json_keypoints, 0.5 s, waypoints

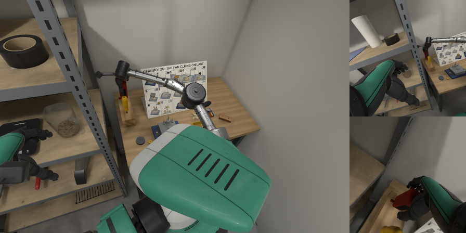R 692 -88 187, 1 1 -100, 95 -32 1, 75, tips 15 2 124, 21 92 125, 4 92 125, -12 92 122, -28 93 108. L 277 253 457, 14 -37 -92, -96 17 -21, 90, tips 15 6 125, 21 -99 125, 4 -100 125, -12 -100 122, -28 -99 105. Base. Camera -17 157 850, 45 -44 -77, -60 -80 11
{"right": {"points": [690.7, -89.4, 307.0, 647.3, -73.3, 186.5, 737.5, -103.6, 187.5], "thumb": [15.4, 1.9, 124.4], "index": [21.0, 91.7, 125.0], "middle": [4.1, 92.2, 125.2], "ring": [-12.5, 92.0, 121.8], "little": [-27.6, 93.4, 107.7]}, "left": {"points": [260.5, 297.0, 567.8, 224.0, 262.2, 445.8, 329.9, 243.7, 469.0], "thumb": [15.1, 5.6, 124.8], "index": [20.8, -99.2, 125.3], "middle": [4.0, -99.6, 125.5], "ring": [-12.5, -100.1, 121.7], "little": [-27.7, -99.0, 105.2]}, "base": [0.0, 0.0, 0.000]}

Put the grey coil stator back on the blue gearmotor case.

{"right": {"points": [683.9, -91.6, 366.9, 640.4, -76.3, 246.3, 730.8, -105.0, 247.4], "thumb": [15.5, 1.7, 124.4], "index": [20.7, 92.4, 125.8], "middle": [4.1, 92.3, 125.1], "ring": [-12.5, 91.7, 121.7], "little": [-27.2, 93.8, 108.0]}, "left": {"points": [260.3, 296.9, 567.9, 223.7, 262.2, 445.8, 329.9, 243.6, 469.1], "thumb": [15.1, 5.5, 124.8], "middle": [3.9, -100.4, 125.1], "ring": [-12.5, -99.5, 121.8], "little": [-27.9, -99.7, 105.1]}}
